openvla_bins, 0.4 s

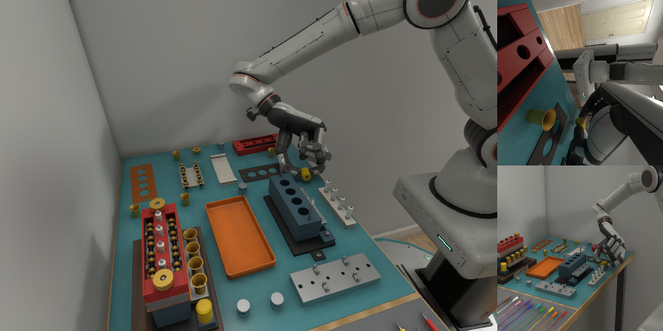R 147 29 712, 7 98 -18, 99 -5 9, 6, tips 24 46 154, 25 85 156, 9 61 91, -14 58 82, -31 59 73. Base. Camera 462, 1 -81 -59

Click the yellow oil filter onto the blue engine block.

127 127 128 128 128 128 0 128 128 128 128 128 128 128 129 127 128 129 127 128 128 128 128 128 128
